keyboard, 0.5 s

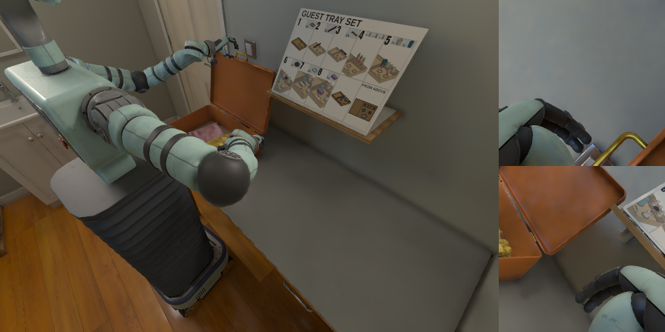R -14 584 628, 8 98 19, 42 -21 88, 50, tips 12 8 105, 18 71 106, 3 70 106. L -97 388 1103, 52 71 48, -52 71 -48, 30, tips 13 -18 104, 17 -61 105, 4 -61 106. Base. Camera 836, -5 72 69, 100 7 0

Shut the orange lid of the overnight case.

L> d9 f4 w7
